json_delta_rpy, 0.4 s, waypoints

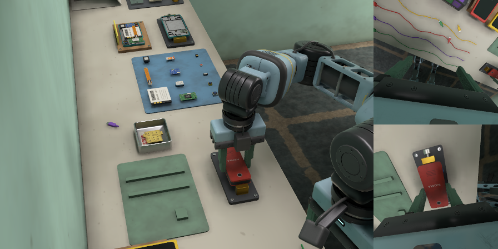R 348 -463 46, 0 -1 -100, -98 21 -1, 48. L 430 -46 242, 0 0 -100, 0 -100 0, 110. Camera 777 227 805, -32 -71 -62, -91 42 -2

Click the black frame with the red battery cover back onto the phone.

{"right": {"position": {"x": -0.6, "y": -0.1, "z": 2.1}, "rotation": {"roll": 0.1, "pitch": 0.0, "yaw": 0.0}, "grip": 0.64}, "left": {"position": {"x": -0.4, "y": 0.0, "z": -0.3}}}
